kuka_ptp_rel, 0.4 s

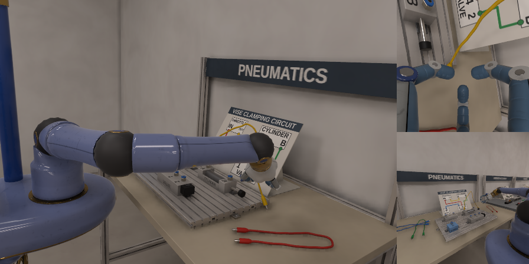R joints 80 83 87 76 -38 54 5, 626 -252 121, 61 52 -60, 78 -53 34, 28, tips 0 -22 132, 19 11 133, -19 11 132. Torso joints 525. Base. Camera 5 -887 461, 49 84 -23, 87 -50 6

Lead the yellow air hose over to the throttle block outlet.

PTP_REL {A1 -1.18, A2 10.20, A3 2.87, A4 -6.38, A5 1.20, A6 4.40, A7 -12.20}
GRIP(28.6)
SET_torso({t1 1.2})
